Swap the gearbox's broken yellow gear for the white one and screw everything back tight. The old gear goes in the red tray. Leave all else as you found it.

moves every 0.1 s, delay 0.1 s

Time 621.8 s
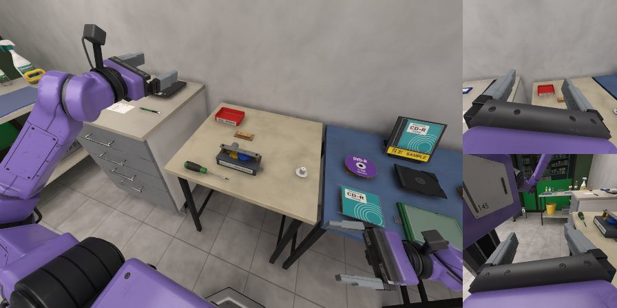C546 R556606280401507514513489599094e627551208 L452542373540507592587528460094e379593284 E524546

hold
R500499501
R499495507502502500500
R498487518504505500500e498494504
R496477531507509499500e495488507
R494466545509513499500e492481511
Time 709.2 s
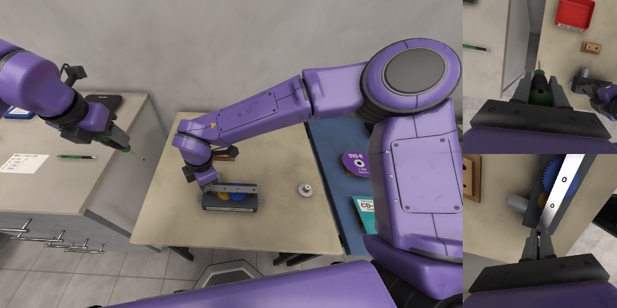C552 R481623313500600500566500425008e557535307 L427584325502595531600500495035e376540241 E492552

R500500500500426500500
R500500500500426500500
R500500500500426500500
R500500500500426500500
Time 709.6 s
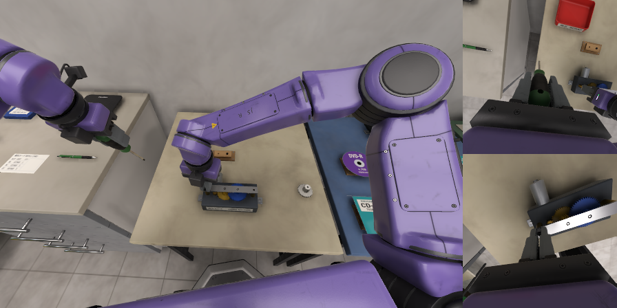C552 R481623313500600500600500498008e558536308 L427584325502595531600500495035e376540241 E492552

R500500500500427500500
R500500500500427500500
R500500500500426501500e502502501
R500500500499426500500
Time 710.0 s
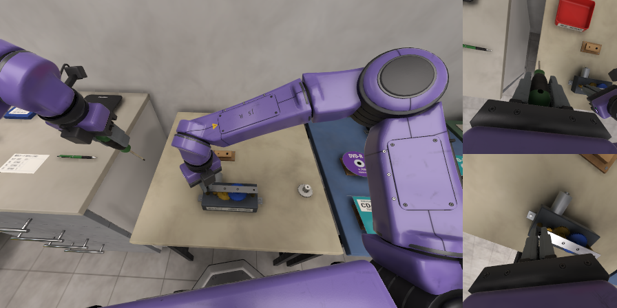C552 R481623313501600500576499565008e559538309 L427584325502595531600500495035e376540241 E492552

R500500500499426500500
R500500500500426500500
R500500500500426500500
R500500500500426501500
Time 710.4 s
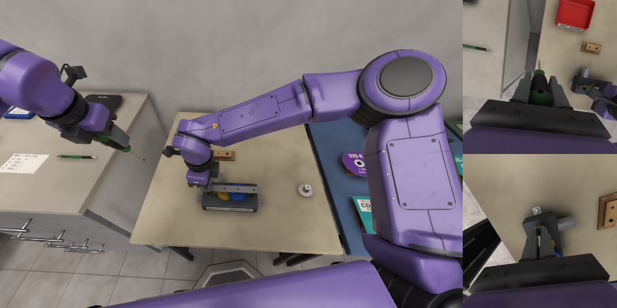C552 R481623313500600500493500600008e559539309 L427584325502595531600500495035e376540241 E492552

R500500500500427500500
R500500500500427500500
R500500500500426500500
R500499500500426500500
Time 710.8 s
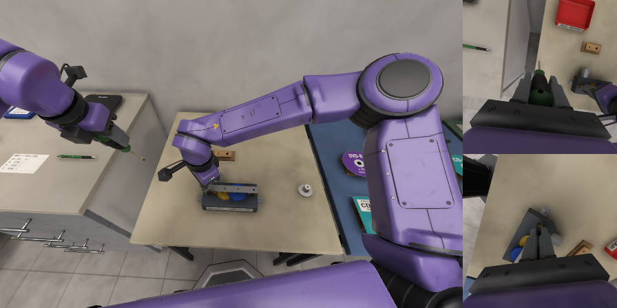C552 R481623313500600500429500570008e560540310 L427584325502595531600500495035e376540241 E492552

R500499500500426500500e500500500
R500499500500426500500
R500499500500426500500
R500499500500426500500
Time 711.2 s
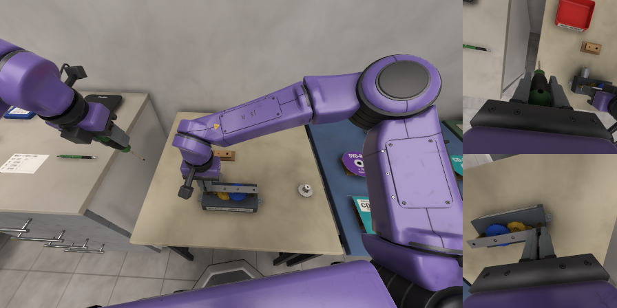C552 R481623313500600500401500485008e560540310 L427584325502595531600500495035e376540241 E492552

R500499500500430500500
R500499500500450500500
R500499500500472500500
hold
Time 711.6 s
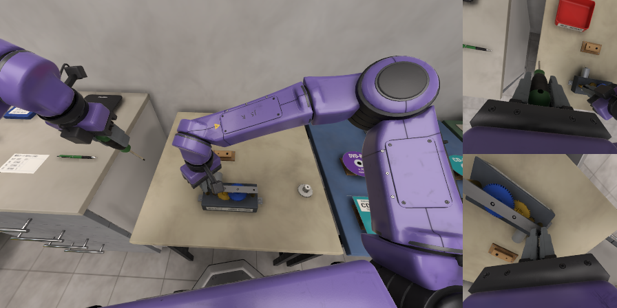C552 R481623313500600500432500427008e560541310 L427584325502595531600500495035e376540241 E492552

hold
hold
hold
R500500500500523500508
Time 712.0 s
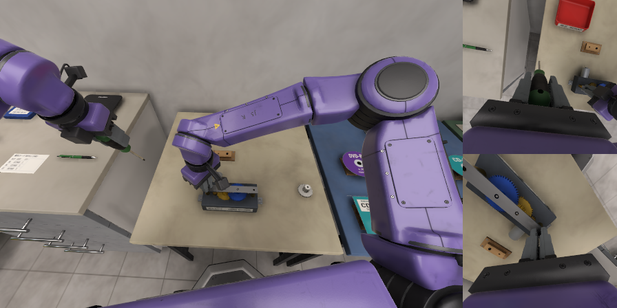C552 R481623313500600500439500421008e560541310 L427584325502595531600500495035e376540241 E492552

R500500500500546500500
R500500500500565500500e498496498
R500500500500571500500
R500500500500573500500
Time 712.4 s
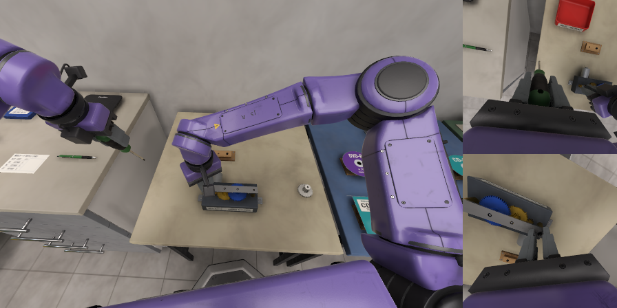C552 R481623313500600500409500459016e560541310 L427584325502595531600500495035e376540241 E492552

R501500499500573500500
R501500499500574500500
R501500500500574500500
R500500500500574500500
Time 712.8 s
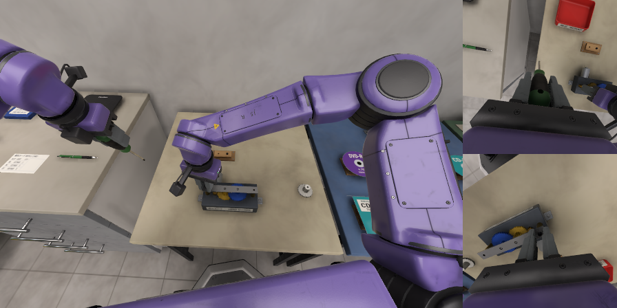C552 R481623313500600500408500539016e560540310 L427584325502595531600500495035e376540241 E492552

R500500500500574500500e498497498
R500501500500574500500
R500500500500574500500
R500500500500573500500
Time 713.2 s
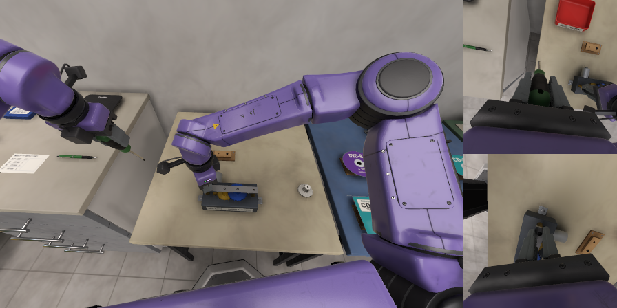C552 R481623313500600500466500594016e559539309 L427584325502595531600500495035e376540241 E492552

R500500500500573500500
R500500500500573500500e498495497
R500500500500574500500
R500500500500574500500
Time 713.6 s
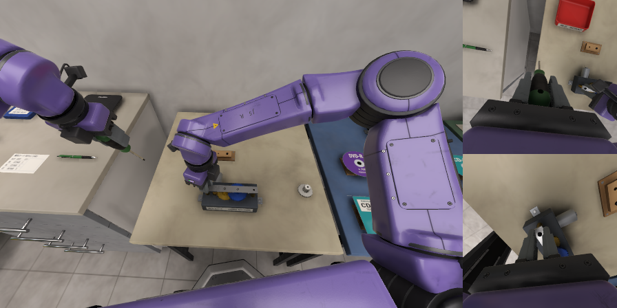C552 R481623313500600500546500589016e559538309 L427584325502595531600500495035e376540241 E492552

R500500499500574500500
R500500500500574500500
R500500500500574500500
R500500500500574500500
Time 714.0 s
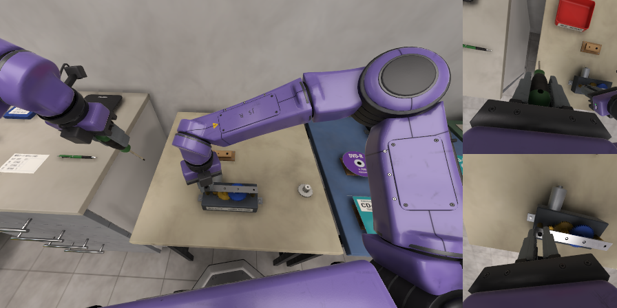C552 R481623313500600500597500526016e559537308 L427584325502595531600500495035e376540241 E492552

R500500500500574500500e496493496
R501500499500574499500
R501500500500573499500
R500500499500573500500
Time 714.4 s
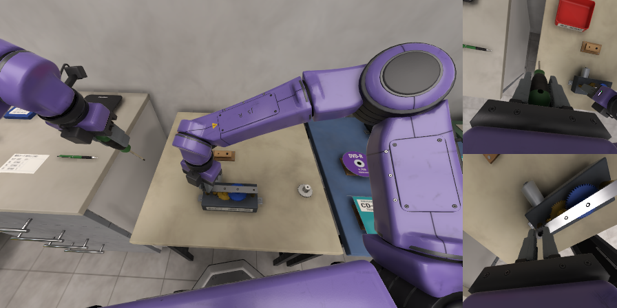C552 R481623313500600500584500446016e558536307 L427584325502595531600500495035e376540241 E492552

R500500500500574500500
R500500500500574500500
R500500500500570500500
R500499500500551500500e497494495
